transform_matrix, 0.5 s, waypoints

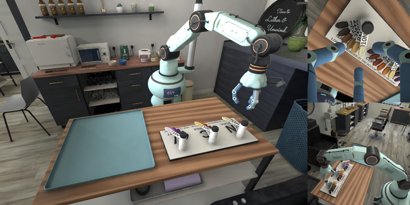R 619 165 196, 1 0 -100, 20 -98 0, 50, tips 0 -33 147, 29 16 147, -29 17 147. Base. Camera 1080 -357 567, -83 17 -53, 22 98 -3
matrix: 0.980 0.201 0.008 0.619 0.201 -0.980 -0.001 0.165 0.008 0.003 -1.000 0.196; gripper: 0.050; thumb: 0.000 -0.033 0.147; index: 0.029 0.016 0.147; middle: -0.029 0.017 0.147
base: 0.000 0.000 0.000

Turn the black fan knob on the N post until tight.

matrix: 0.976 0.216 0.003 0.582 0.216 -0.976 -0.002 0.165 0.003 0.002 -1.000 0.216
